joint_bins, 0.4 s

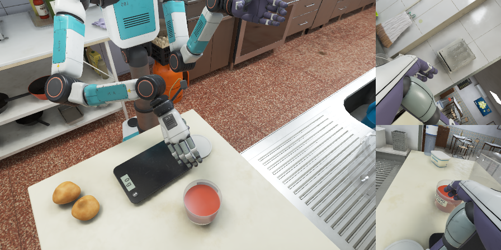R joints 41 32 -45 101 21 -68 77, 614 -104 117, 23 39 -89, 93 -36 8, 93, tips 16 -28 114, 21 121 108, 4 122 112, -13 122 109, -29 116 86. L joints 27 -11 5 132 5 -61 81, 558 152 457, 75 -64 17, -64 -76 -1, 93, tips 15 10 122, 21 -103 119, 4 -105 123, -13 -106 119, -28 -102 98. Torso joints 523. Camera 961 -367 672, -56 39 -73, 57 82 0

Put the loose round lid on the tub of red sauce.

125 134 117 129 165 160 84 255 128 128 128 128 128 128 128 128 128 128 129 128 128 128 128 128 128 128 128 128 128 128 255 128 128 128 128 128 128 128 128 128 128 128 128 128 128 128 128
